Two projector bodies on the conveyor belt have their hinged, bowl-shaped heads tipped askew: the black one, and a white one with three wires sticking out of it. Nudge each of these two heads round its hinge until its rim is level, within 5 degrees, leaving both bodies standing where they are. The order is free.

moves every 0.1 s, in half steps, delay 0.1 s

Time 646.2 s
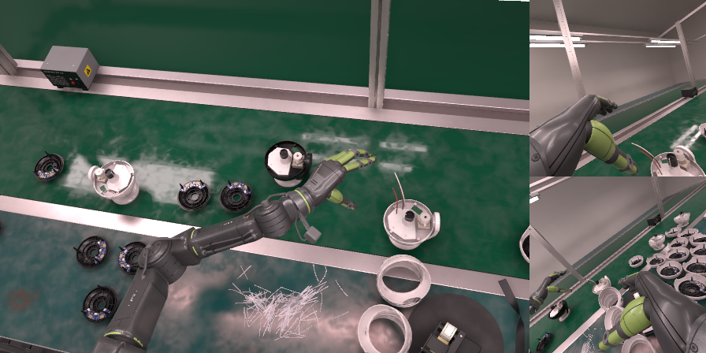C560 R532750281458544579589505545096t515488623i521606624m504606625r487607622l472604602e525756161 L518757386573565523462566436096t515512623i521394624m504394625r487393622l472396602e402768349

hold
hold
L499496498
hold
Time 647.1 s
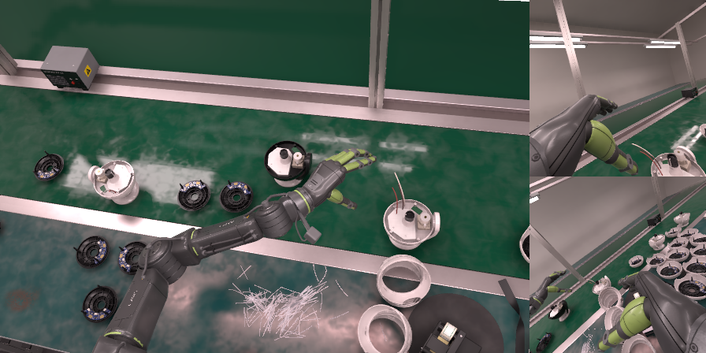C560 R532750281458544579589505545096t515488623i521606624m504606625r487607622l472604602e525756161 L518757386573564523462567436096t515512623i521394624m504394625r487393622l472396602e402768349

done
